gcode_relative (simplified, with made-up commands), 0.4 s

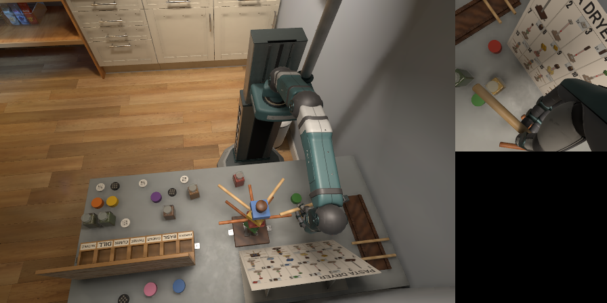R 618 -47 289, -77 -10 -63, 61 18 -77, 6, tips 15 36 124, 20 58 125, 4 57 125. Base. Camera 843 -357 1115, -50 9 -86, 12 99 3

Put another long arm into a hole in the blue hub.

G91 G1 X-1.5 Y-19.8 Z12.2 A-1.5 B0.3 C-9.2 S0.0
M100 (thumb) -1.1 0.3 -0.1
